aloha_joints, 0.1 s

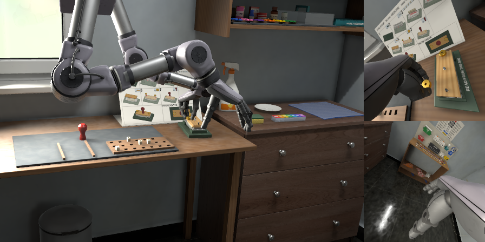R joints -19 28 129 16 -71 18, 385 -348 1072, 0 0 -100, 100 0 0, 96, tips 15 -12 123, 26 105 124, 5 106 125, -16 106 122, -40 102 103. L joints 15 -3 60 -33 -97 127, 412 346 893, 0 0 -100, 55 -83 0, 19, tips 15 -30 125, 22 -64 125, 5 -64 126, -12 -43 56, -28 -40 51. Torso joints 668. Base. Camera 81 -1423 1413, 16 94 -29, 99 -15 6
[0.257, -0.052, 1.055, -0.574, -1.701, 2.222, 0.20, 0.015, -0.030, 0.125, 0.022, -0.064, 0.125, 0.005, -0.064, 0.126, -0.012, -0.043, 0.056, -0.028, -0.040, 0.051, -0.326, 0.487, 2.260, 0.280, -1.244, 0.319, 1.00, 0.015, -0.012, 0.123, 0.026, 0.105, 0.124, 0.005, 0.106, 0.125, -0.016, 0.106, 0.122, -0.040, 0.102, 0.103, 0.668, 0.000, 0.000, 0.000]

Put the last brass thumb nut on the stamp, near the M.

[0.464, -0.036, 0.765, -0.469, -1.713, 2.429, 0.04, 0.016, -0.041, 0.122, 0.022, -0.060, 0.124, 0.005, -0.058, 0.123, -0.012, -0.043, 0.056, -0.027, -0.039, 0.051, -0.329, 0.490, 2.260, 0.283, -1.243, 0.321, 1.00, 0.015, -0.012, 0.123, 0.026, 0.105, 0.124, 0.005, 0.106, 0.125, -0.016, 0.106, 0.122, -0.040, 0.102, 0.103, 0.668, 0.000, 0.000, 0.000]
